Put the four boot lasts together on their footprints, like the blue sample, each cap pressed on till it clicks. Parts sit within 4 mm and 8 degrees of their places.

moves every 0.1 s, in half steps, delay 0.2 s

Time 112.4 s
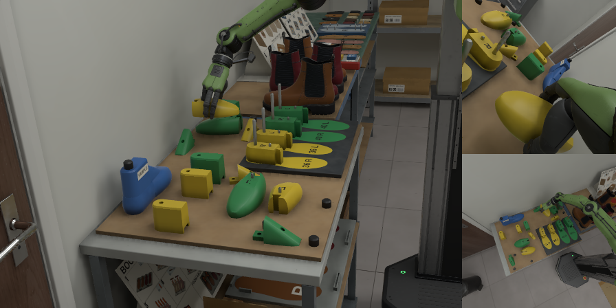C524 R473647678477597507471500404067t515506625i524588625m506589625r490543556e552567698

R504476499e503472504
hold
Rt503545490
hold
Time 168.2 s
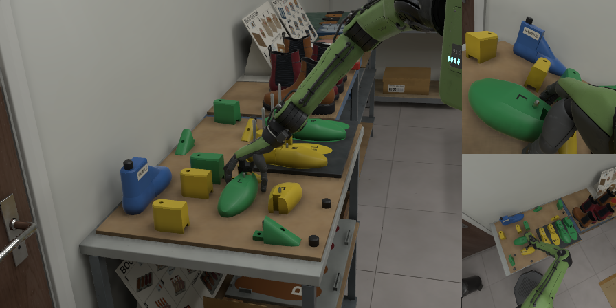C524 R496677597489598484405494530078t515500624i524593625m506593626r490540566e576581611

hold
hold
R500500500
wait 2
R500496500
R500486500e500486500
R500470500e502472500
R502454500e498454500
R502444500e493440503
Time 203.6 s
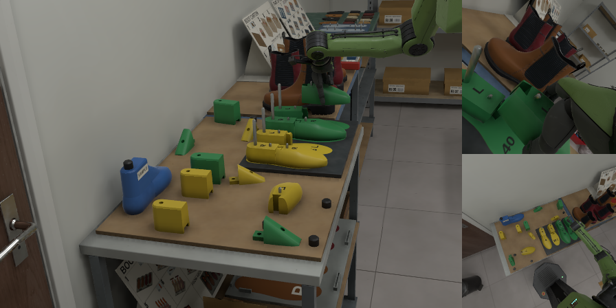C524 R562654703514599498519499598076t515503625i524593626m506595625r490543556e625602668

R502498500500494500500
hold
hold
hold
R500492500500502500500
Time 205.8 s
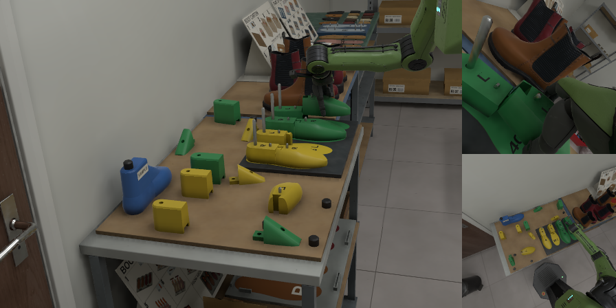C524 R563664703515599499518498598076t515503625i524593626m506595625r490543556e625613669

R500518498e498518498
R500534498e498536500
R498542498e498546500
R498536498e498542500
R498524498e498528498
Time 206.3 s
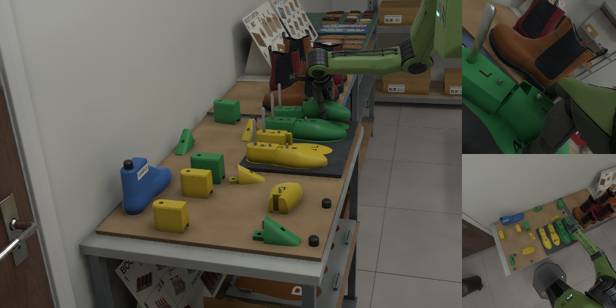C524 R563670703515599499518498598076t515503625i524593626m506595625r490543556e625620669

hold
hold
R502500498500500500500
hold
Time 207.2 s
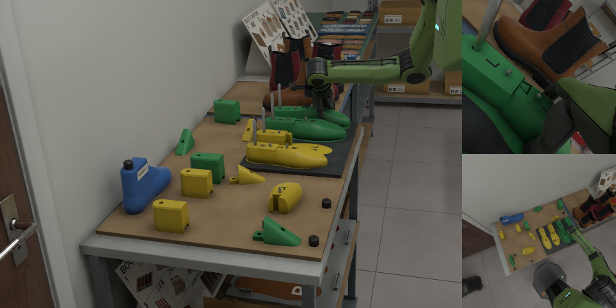C524 R562674703515599499518499598077t515502624i524594625m506596625r490543556e624623669

Rt500497500i500503500m500503500
R502498500t500492500i500505500m500505500r500499502
Rt500490499i499505500m500508500r500499505
Rt500493499i499504500m500504500r500499505
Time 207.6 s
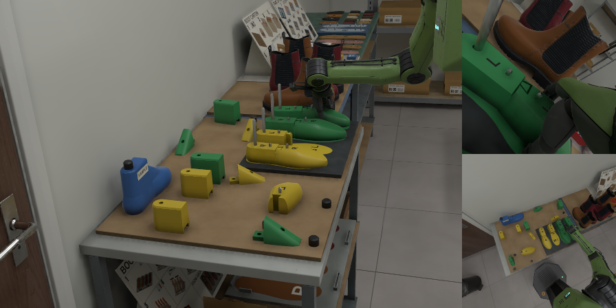C524 R562674703515599499518498598087t515497625i524598625m506600625r490543556e625623669

Rt500498500i500502500m501500500r500499506
Rm500498500r500499505
Rm500499500r500499504
hold
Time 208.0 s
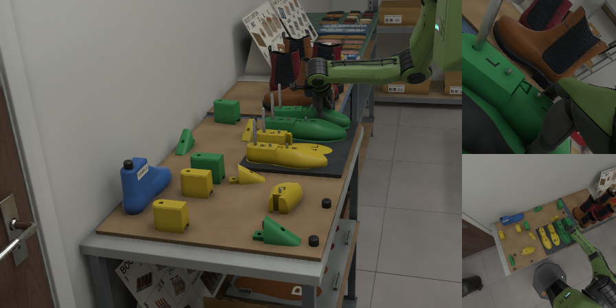C524 R562674703515599499518498598096t515490624i524603625m506603625r490541564e625623669

hold
R500498500
R500486500e500486500
R500470500e500470500
R500454500e500458500
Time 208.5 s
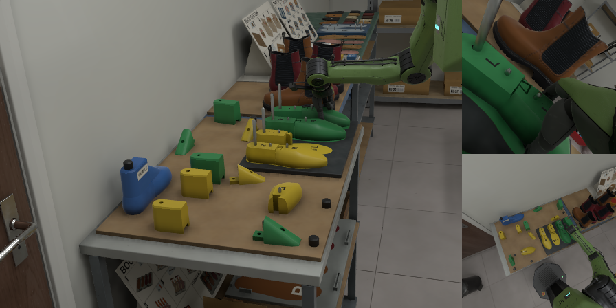C524 R562673703515599499518498598096t515491624i524603625m506603625r490540566e625622669

R502446500e500454502
R500444500e500452502
R500450500e500454500
R500454500e500454500
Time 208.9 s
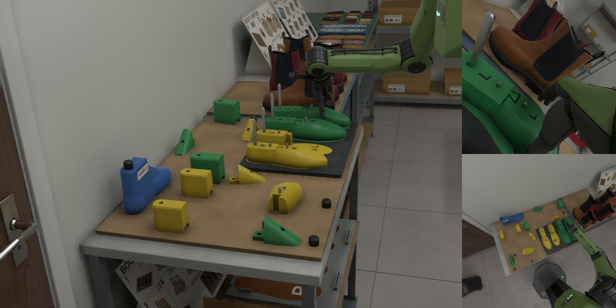C524 R562663703515599499518498598096t515491624i524603625m506603625r490540566e625613669

R502462500e500456498
R502476500e502468498
hold
hold
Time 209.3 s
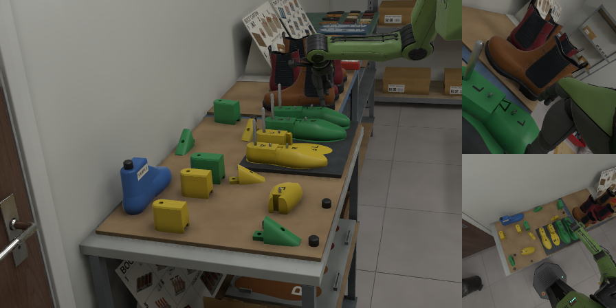C524 R562655703515599499518498598096t515491624i524603625m506603625r490540566e625604669

hold
hold
hold
R496500499500490502500t500503501i500498501
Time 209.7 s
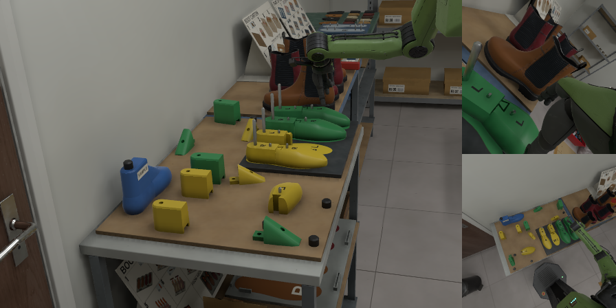C524 R563655703515599499518498598096t515491624i524603625m506603625r490540566e625604669

R491500498500478502500t500512503i499493502m500495501r500500499
R489502498500468502500t500503500i500496500m500497500r500500501
R487502496501464504500t500509502i500497501m500496500r499500500
R487502494503462504500t501525501i499490502m500488500r500500498
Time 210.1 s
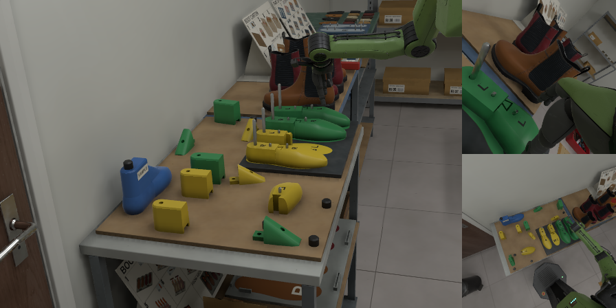C524 R561655703514599501505498600085t515499626i523597627m506600626r490540565e628603669

R487500494503462504500t500503500i500499500m500497500r500500499
R487500494503462504500t501512500i500493500m500493500r500500498
R489500494505464503500t500485498i501508498m500504499r500500502
R491498494505464505500t500485497i500506498m500506499
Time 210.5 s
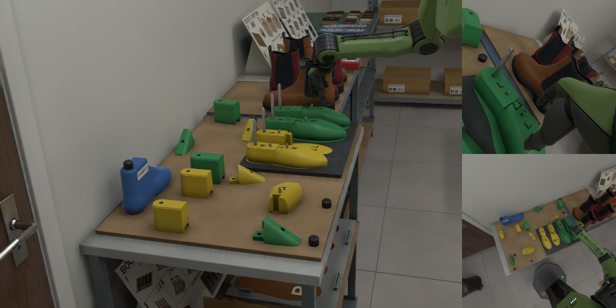C524 R558655703511599507477496597068t515510627i523592627m506593626r490540564e633602671

R493496493507462505500
R495494495507462505500t500493499m500503500
R498494498507464507500t500498500
R500494498507464507500
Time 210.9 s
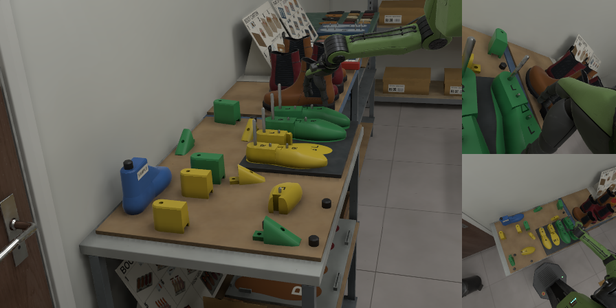C524 R556655702505599513452491587088t515495624i523598625m506599625r490540566e640598674

R502492500507464507500
R504490499505464507500
R508490498505462505500
R510488498503462506500
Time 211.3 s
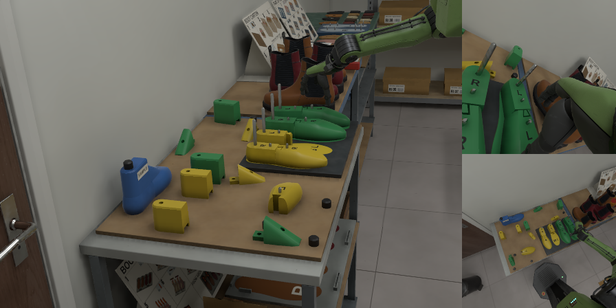C524 R556653702496598519432484571088t515495625i523598625m506599625r490540566e647590680

R509488496501462504500
R509488494498462502500
R509488492496464499500
R506488489495464497500
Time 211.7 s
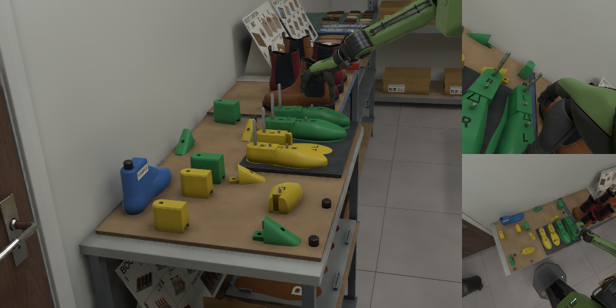C524 R558650701488598518415481549088t515495625i523598625m506599625r490540566e650575689

R503488483495462495500
R502488481495462493500
R502488479496464491500
R500490478496464491500
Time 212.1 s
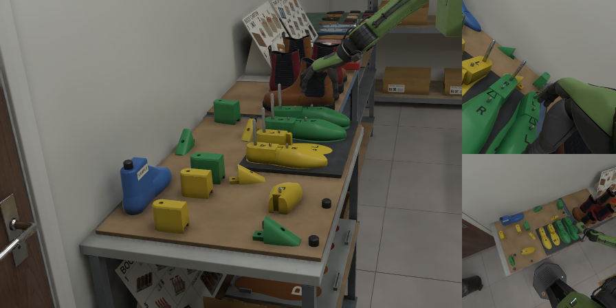C524 R559648698488599511404485525088t515495625i523598625m506599625r490540566e645559697

R497490476496464491500
R497488476498462490500
R497488474500462492500
R497490472500464492500
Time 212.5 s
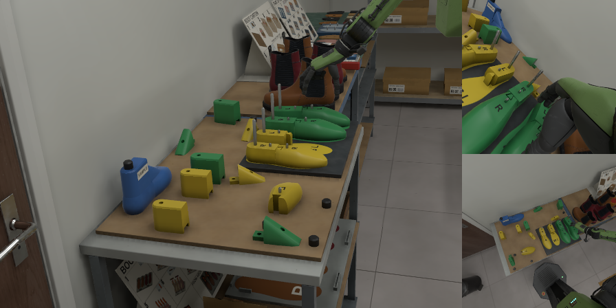C524 R559646693492600506400493499088t515495625i523598625m506599625r490540566e636547701

R497490472500464492500
R495490474500462492500
R495488474501462494500
R495488474503464495500
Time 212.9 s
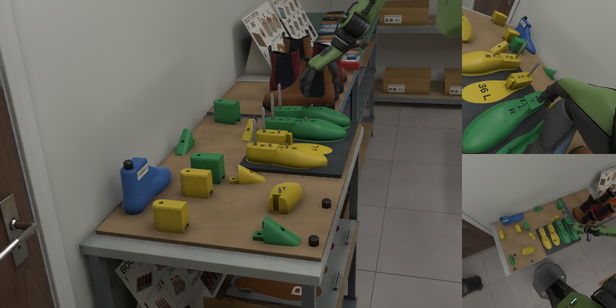C524 R558644687497600505404498472088t515495625i523598625m506599625r490540566e627539702

R495486474503464495500
R497488474503462495500
R495488474502462498500
R495486474502462500500
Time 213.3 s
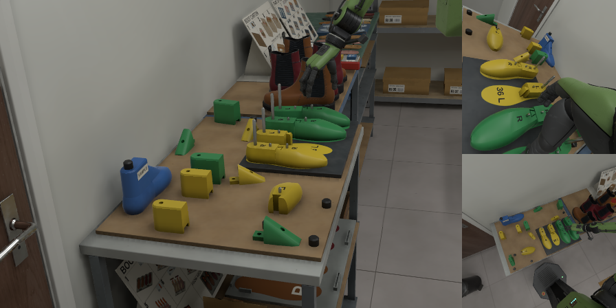C524 R557641682499600507415502447088t515495625i523598625m506599625r490540566e618533701

R495486476502462500500
R495486476502462500500
R495486476502462502500
R495486476502462502500
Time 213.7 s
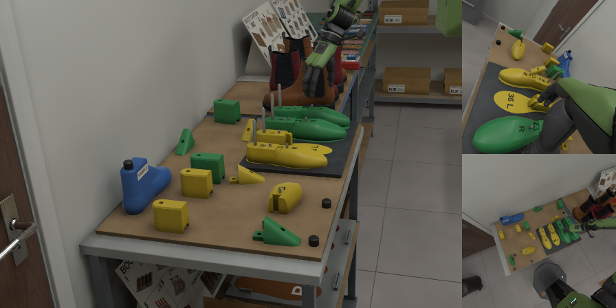C524 R556638677497600508433504426088t515495625i523598625m506599625r490540566e610529699

R496484478503462504500
R496484478503462504500
R498484478501464504500
R498484478501464504500
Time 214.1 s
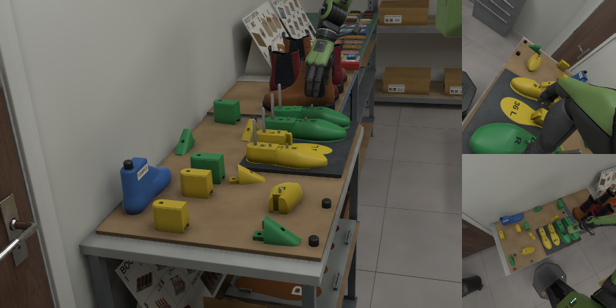C524 R555636672492599508456504410088t515495625i523598625m506599625r490540566e604525697

R496482478501462506500
R496482478501462506500
R498484478499462506500
R498484478497464507500
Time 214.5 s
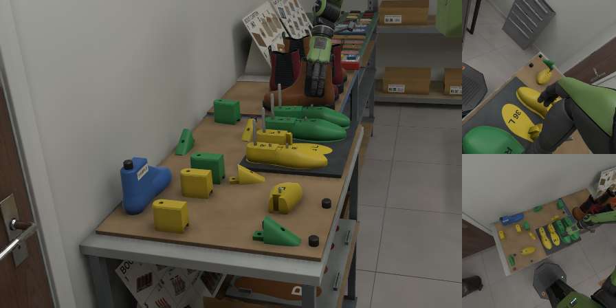C524 R554632667486599506482503402088t515495625i523598625m506599625r490540566e597521694

R498482478497464507500
R498482478497462507500
R498482478497462507500
R498482478495464507500
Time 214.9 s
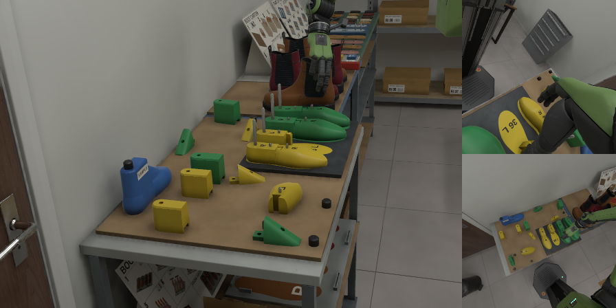C524 R553628663481598500510502400088t515495625i523598625m506599625r490540566e592518691

R498482478495466507500
R499486484495472507500
R500490488497480505500
hold
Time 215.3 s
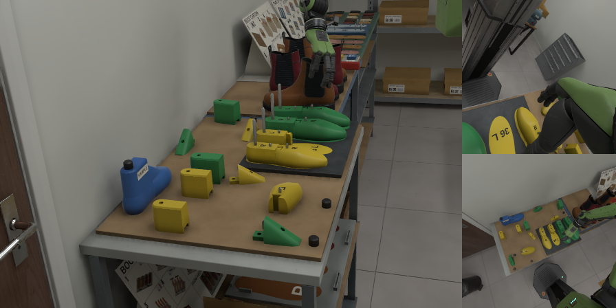C524 R553625658477597492533500406088t515495625i523598625m506599625r490540566e587515688

hold
hold
B500500502
B500500511
B500500524
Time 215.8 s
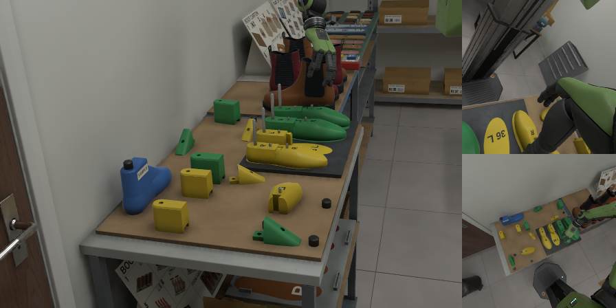C524 R553624657476597490537500407088t515495625i523598625m506599625r490540566e586514687

B500500538
R497500496 B500500548
B500500558
R499498496 B500500566
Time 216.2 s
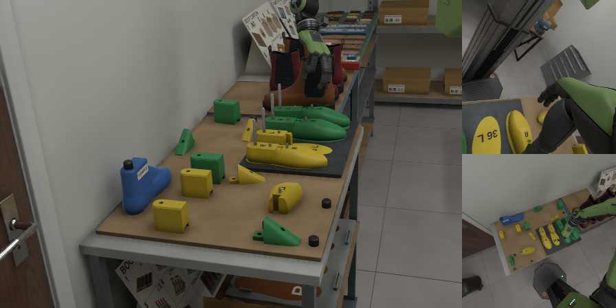C524 R545624648477597488546500411088t515495625i523598625m506599625r490540566e575514682

R500498498500498500500 B500500573
B500500578
R500500498 B500500580
B500500580
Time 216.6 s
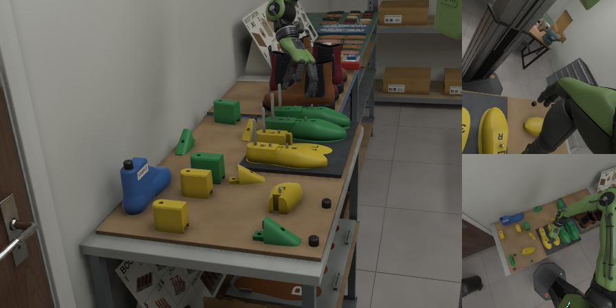C524 R530624623481597483566500425088t515495625i523598625m506599625r490540566e554514665

B500500578
B500500574
B500500567
B500500559
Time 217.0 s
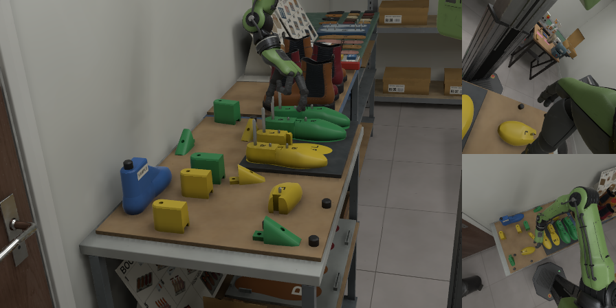C524 R522624600485597480580500439088t515495625i523598625m506599625r490540566e536514643

B500500549
B500500539
R500500502 B500500527
B500500514
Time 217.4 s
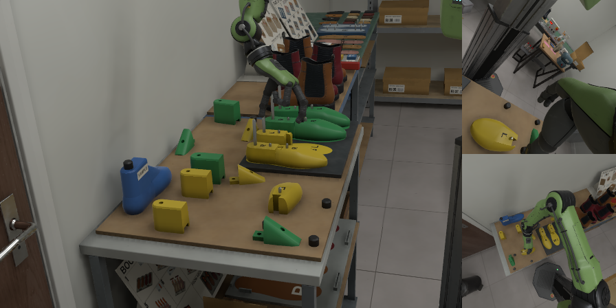C524 R519624581488597478588500452088t515495625i523598625m506599625r490540566e526514626

R501502504500502500500
hold
R500500502
hold
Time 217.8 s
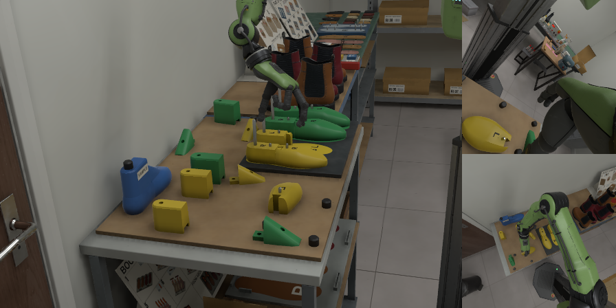C524 R519625579488597477589500454088t515495625i523598625m506599625r490540566e525515623

hold
R501494494500498500500
R500488490500496500500
R500490492500496500500
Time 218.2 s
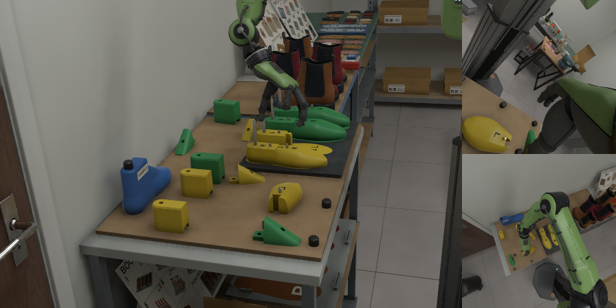C524 R519624579488597477589500454088t515495625i523598625m506599625r490540566e525514623

R499496496
hold
hold
hold
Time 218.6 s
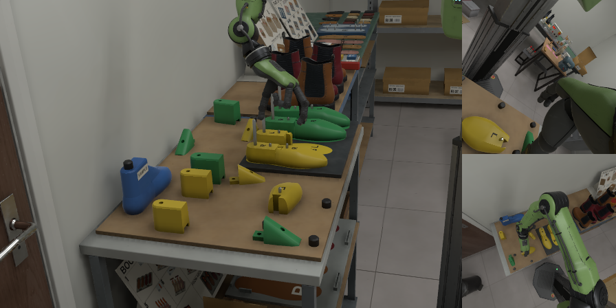C524 R519623578489597477590500455088t515495625i523598625m506599625r490540566e525513622

hold
R500506498
R500514498
R500526500e500524498
R500534500e500534498
R500546500e500542498
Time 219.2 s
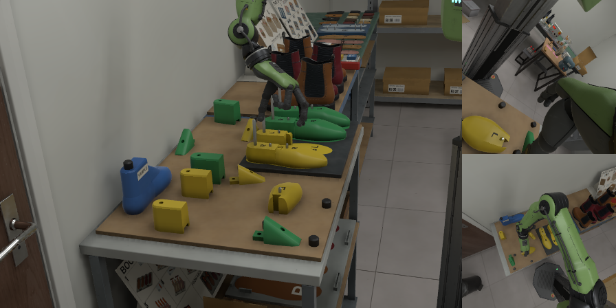C524 R519625577489597477590500455088t515495625i523598625m506599625r490540566e525516622

R500554498e500548498
R500558498e498550498
R500554498e500548498
R499552496e500546498
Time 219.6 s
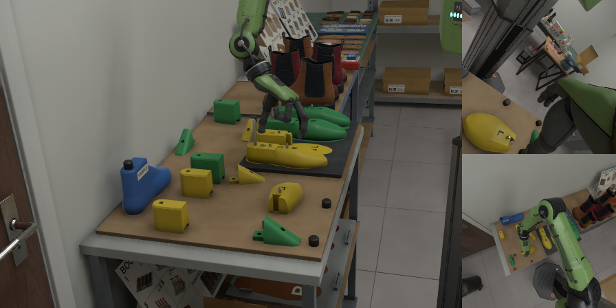C524 R519635578488597477590501455088t515495625i523598625m506599625r490540566e525526622

R499550496e500546498
R499548496e500546500
R499546496e500544500
R499550496e500546500
